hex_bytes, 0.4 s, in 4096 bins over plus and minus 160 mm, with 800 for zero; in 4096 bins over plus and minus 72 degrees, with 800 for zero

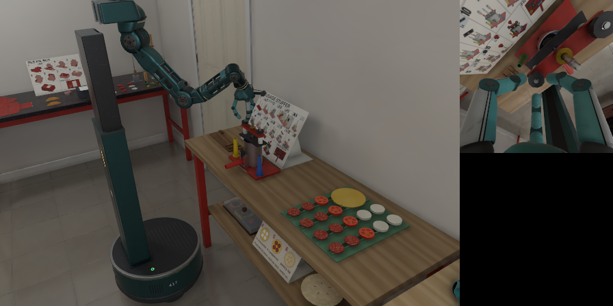R 41 664 1647, 0 100 0, -70 0 -71, 40, tips 0 -28 152, 25 14 152, -24 14 152. Base. Camera 906, -2 46 89, 100 5 0

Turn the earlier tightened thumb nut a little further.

8008028F28008007D3BBD800800800800800800800800800800800800
